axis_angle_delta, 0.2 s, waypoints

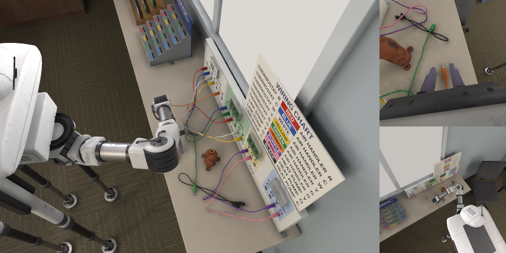R 615 47 814, 18 -69 -70, -97 -25 0, 32. Base. Camera 609 -462 1850, 6 52 -85, 99 -12 0

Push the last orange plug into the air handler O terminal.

position: 0.0 0.5 -1.0; rotation: 0.00 0.00 1.00 0.5
base: 0.0 0.0 0.0
